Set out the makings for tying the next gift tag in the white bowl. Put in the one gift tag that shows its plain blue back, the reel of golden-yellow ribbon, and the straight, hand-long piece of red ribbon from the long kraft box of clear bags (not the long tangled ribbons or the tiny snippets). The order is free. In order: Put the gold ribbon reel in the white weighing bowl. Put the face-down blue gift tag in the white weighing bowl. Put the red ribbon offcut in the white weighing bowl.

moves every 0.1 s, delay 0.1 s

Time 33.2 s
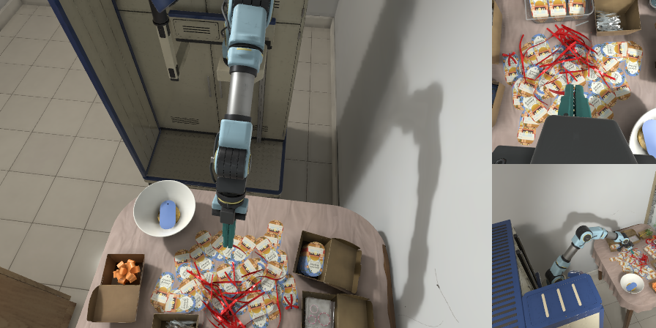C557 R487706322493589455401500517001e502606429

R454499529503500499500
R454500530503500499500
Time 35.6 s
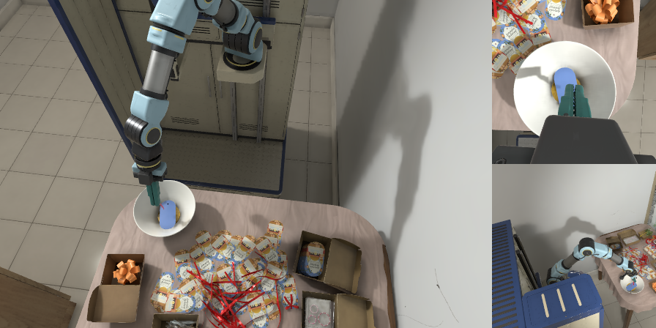C557 R435717356494594466401500517001e470601440

R500512501
R500519501
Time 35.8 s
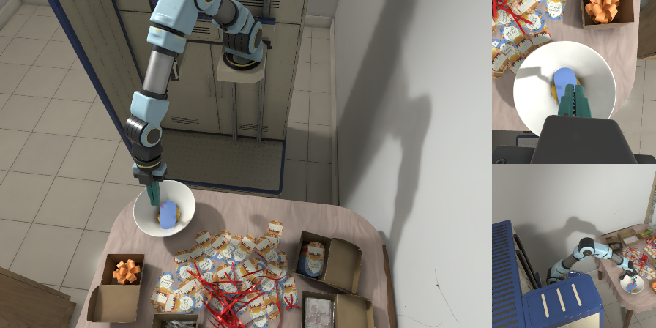C557 R434717356494594466401500517001e470601440

R500523500
R500524501
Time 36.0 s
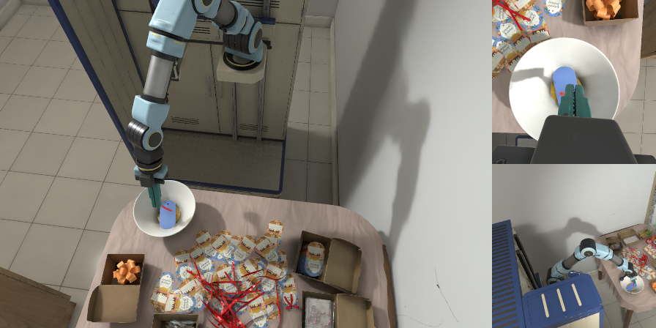C557 R434722356494594466401500517001e469603438

R500523501
R500521501
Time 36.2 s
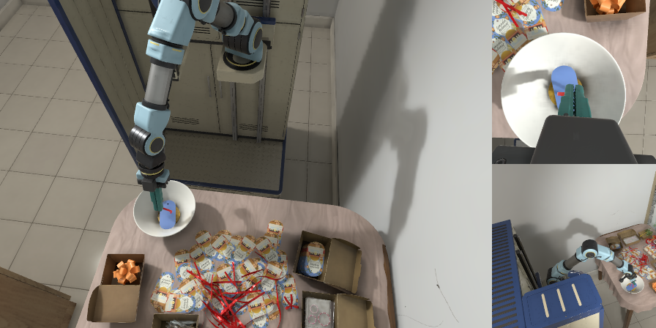C557 R435727356494594467401500516001e467606436

R500519501
R499515501
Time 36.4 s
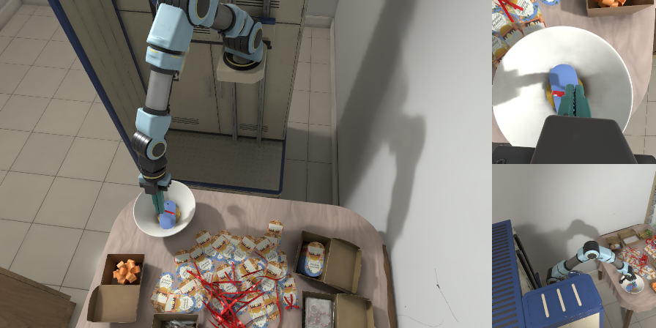C557 R435732356494594466401500516001e466608434

R500510500
R500505500
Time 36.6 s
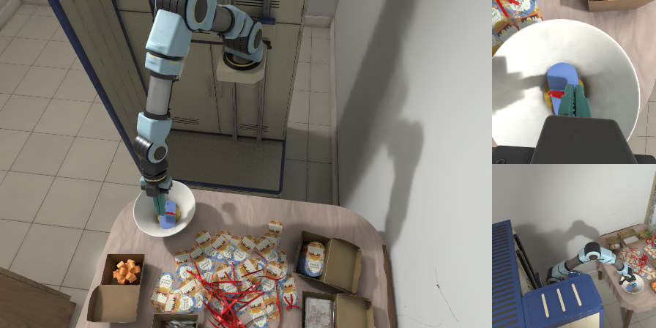C557 R434736356494594466401500517001e464610433

hold
hold
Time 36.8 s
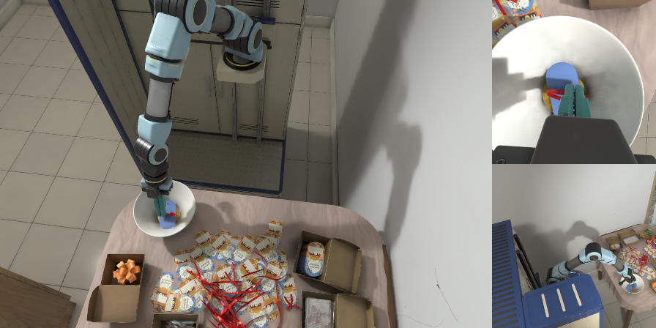C557 R434737356494594466401500516001e464611432

hold
R500499501500500500529
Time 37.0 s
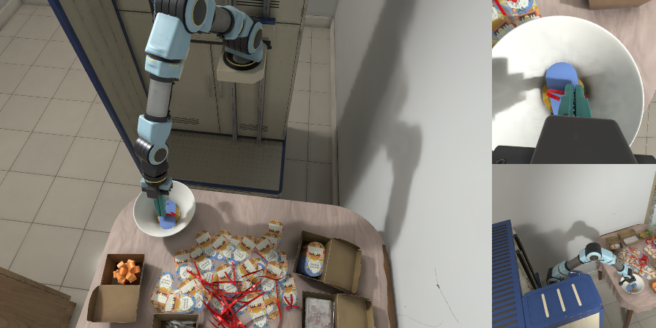C557 R434737356494594466401500516001e464611432

hold
hold
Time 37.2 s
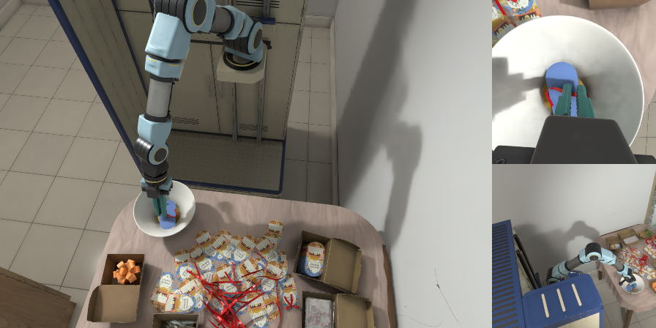C557 R434737356494594466401500516011e464611432

R500500500
hold
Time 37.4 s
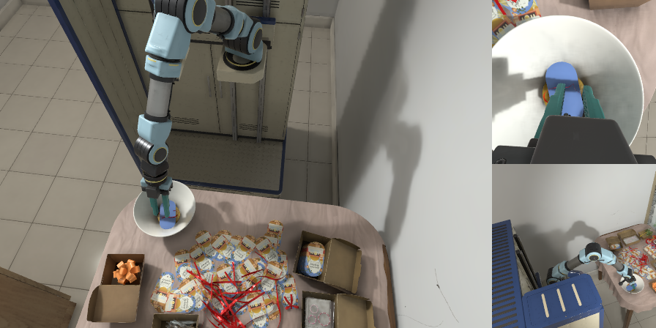C557 R434737356494594466401500516025e464611432

hold
R500495500
